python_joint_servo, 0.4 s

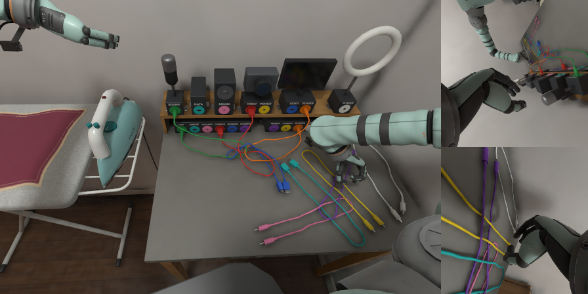R joints 50 84 -80 103 119 -130 173, 270 -499 62, -55 7 -83, -19 -98 5, 10, tips 14 24 91, 15 56 92, 6 37 62. L joints 84 32 -32 46 147 -100 -101, 637 46 380, 53 -66 -53, 78 63 0, 20, tips 13 -23 105, 18 -55 105, 4 -56 105. Torso joints 265. Base. Head -19 46. Camera 122 -28 605, 57 -22 -79, -32 -95 3
right.servo_j([0.879, 1.462, -1.394, 1.805, 2.076, -2.266, 3.026])
right.gripper.move(0.010)
right.move_thumb(0.014, 0.024, 0.091)
right.move_index(0.015, 0.056, 0.092)
right.move_middle(0.006, 0.037, 0.062)
left.servo_j([1.464, 0.557, -0.555, 0.811, 2.567, -1.750, -1.764])
left.gripper.move(0.020)
left.move_thumb(0.013, -0.023, 0.105)
left.move_index(0.018, -0.055, 0.105)
left.move_middle(0.004, -0.056, 0.105)
torso.move(0.265)
base.move(0.000, 0.000, 0.000)
head.move(-0.332, 0.811)

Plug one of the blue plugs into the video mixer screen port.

right.servo_j([1.531, 1.186, -2.184, 1.673, 2.331, -1.858, 3.023])
right.move_thumb(0.014, 0.025, 0.090)
right.move_middle(0.005, 0.037, 0.062)
left.servo_j([1.463, 0.555, -0.554, 0.808, 2.567, -1.751, -1.766])
left.move_index(0.018, -0.056, 0.106)
torso.move(0.266)
